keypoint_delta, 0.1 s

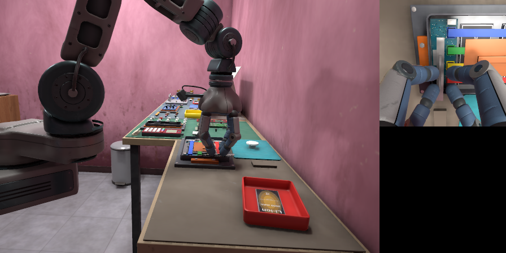R 78 198 652, 0 100 0, 74 0 67, 22, tips 0 -20 157, 21 0 157, 0 20 157, -20 0 157. Base. Camera 240, 1 21 98, 100 -3 0

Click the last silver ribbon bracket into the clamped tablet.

R500501506497500498504500504t500500500i500500500m500500500r500500500 B500500500
